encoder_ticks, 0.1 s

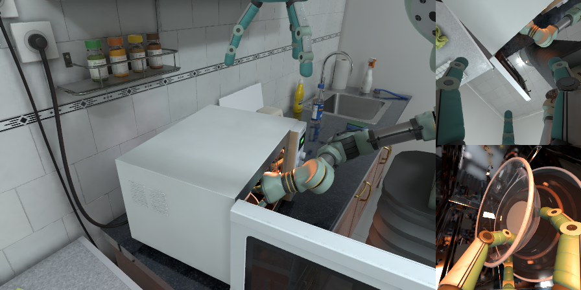R joints 61 -7 -85 94 26 -92 -79, 547 230 149, 82 40 -41, -37 -18 -91, 83, tips 0 15 127, 57 33 146, -58 34 146. L joints -16 146 41 69 -103 151 -133, 391 339 583, 0 0 -100, 0 -100 0, 142, tips 0 82 147, 71 -41 147, -71 -41 147. Torso joints 445. Camera 155 792 675, 56 -69 -46, -78 -63 -2
2740,1971,1079,3113,2342,1006,1146,83,0,15,127,57,33,146,-58,34,146,1867,3714,2510,2838,881,3769,538,142,0,82,147,71,-41,147,-71,-41,147,445

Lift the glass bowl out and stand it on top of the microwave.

2735,1976,1066,3123,2285,1015,1165,81,0,16,121,56,33,147,-55,32,147,1867,3714,2510,2839,881,3769,539,142,0,82,147,71,-41,147,-71,-41,147,445
